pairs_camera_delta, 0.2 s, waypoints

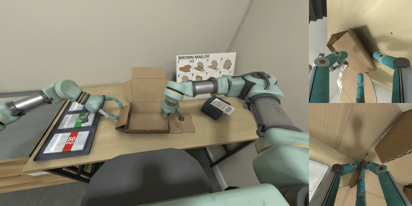R 78 55 623, -1 43 90, -100 2 -3, 0, tips 0 -9 146, 5 4 145, -4 4 145. L -208 53 561, 71 46 53, -70 46 54, 71, tips 0 44 146, 38 -22 146, -38 -22 146. Base. Camera 525, 0 -70 -72

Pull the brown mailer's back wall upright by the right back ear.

R: position x=+1 y=+11 z=+3 rotation rx=-0.4 ry=+0.1 rz=-0.1 grip=+24 thumb thumb_x=+0 thumb_y=+22 thumb_z=-14 index index_x=-26 index_y=-15 index_z=-22 middle middle_x=+25 middle_y=-17 middle_z=-23 | L: position x=+0 y=+0 z=+0 rotation rx=-0.1 ry=-0.1 rz=+0.0 grip=+1 thumb thumb_x=+0 thumb_y=-1 thumb_z=+0 index index_x=+0 index_y=+1 index_z=+0 middle middle_x=-1 middle_y=+0 middle_z=+0 | base forward=+0 left=+0 turn_left=+0.0
